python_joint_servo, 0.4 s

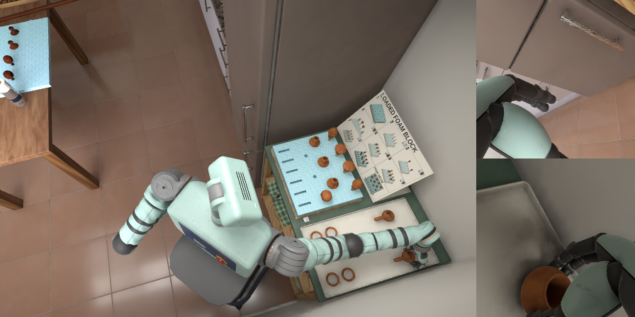R joints 42 36 51 46 6 -117 105, 393 -666 859, -2 24 -97, -48 -85 -20, 45, tips 13 11 104, 20 68 105, 5 69 105. L joints -57 17 0 109 6 0 -6, 83 383 692, 17 29 -94, -98 8 -16, 81, tips 13 10 103, 18 -89 104, 3 -90 105. Torso joints 287. Base. Camera -126 -200 2216, 33 26 -91, 57 -82 -3
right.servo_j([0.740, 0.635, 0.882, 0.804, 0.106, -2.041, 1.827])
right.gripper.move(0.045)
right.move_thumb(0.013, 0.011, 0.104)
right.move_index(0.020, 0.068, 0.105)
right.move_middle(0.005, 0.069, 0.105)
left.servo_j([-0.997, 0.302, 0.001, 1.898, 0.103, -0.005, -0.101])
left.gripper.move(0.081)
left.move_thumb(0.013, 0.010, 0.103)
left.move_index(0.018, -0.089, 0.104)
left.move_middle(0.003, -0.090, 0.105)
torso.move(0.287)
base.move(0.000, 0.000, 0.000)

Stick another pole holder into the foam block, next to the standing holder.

right.servo_j([0.751, 0.628, 0.900, 0.845, 0.106, -2.088, 1.823])
right.gripper.move(0.030)
right.move_thumb(0.015, 0.031, 0.101)
right.move_index(0.019, 0.058, 0.104)
right.move_middle(0.005, 0.058, 0.103)
